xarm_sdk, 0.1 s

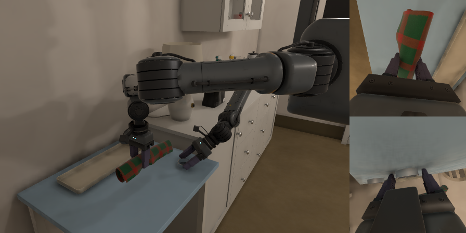R 464 106 20, 53 58 -61, -74 68 0, 73. L 500 343 121, 0 0 -100, 100 3 0, 42. Base. Camera -55 885 603, 55 -75 -37, -80 -60 1
right.set_servo_cartesian([464.1, 106.1, 19.9, 179.6, 52.1, -132.9])
right.set_gripper_position(665)
left.set_servo_cartesian([499.9, 343.3, 120.7, 179.8, 0.2, 91.9])
left.set_gripper_position(377)
base.move(0.0, 0.0, 0.0)

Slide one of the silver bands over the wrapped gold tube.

right.set_servo_cartesian([464.0, 106.1, 19.9, 179.6, 52.1, -132.9])
right.set_gripper_position(484)
left.set_gripper_position(332)
